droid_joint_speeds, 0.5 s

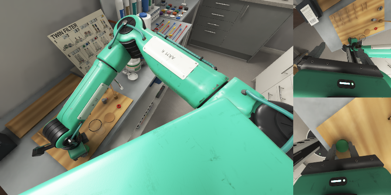R joints 94 -13 -113 105 -96 57 16, 313 200 31, -3 16 -99, 98 22 0, 41. L joints -10 129 34 123 132 -84 46, 403 300 384, 0 0 -100, 0 -100 0, 110. Torso joints 666. Base. Head -25 57. Camera 118 -27 584, 49 -24 -84, -43 -90 0

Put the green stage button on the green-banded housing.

[0.15, 0.14, 0.18, 0.09, 0.19, 0.12, -0.09, 0.72, 0.00, 0.00, 0.00, 0.00, 0.00, 0.00, 0.00, 0.00, 0.000, 0.000, 0.000, 0.000, 0.00, 0.00]
